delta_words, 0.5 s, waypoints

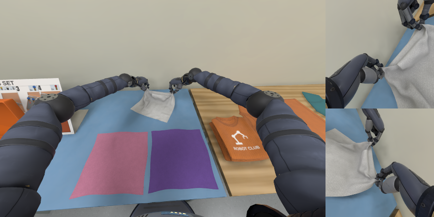R 76 465 609, -3 99 15, -72 -13 68, 0, tips 17 45 122, 25 54 125, 7 55 124, -11 43 56, -22 42 51. L -129 468 646, 3 95 30, -48 28 -83, 0, tips 19 -56 118, 27 -61 127, 5 -42 118, -10 -43 56, -22 -41 51. Base. Head -3 46. Camera 539, 0 72 70, 100 0 0

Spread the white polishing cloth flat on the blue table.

R left 6 up 79 near 40 tipnear 4 cw 1t505537477i495480490m497481489r500500500l501500500 L left 3 up 65 near 61 tipnear 9 ccw 3 tipleft 1 open 1t502478483i492528488m500505497r499500499l500500500 B500500500
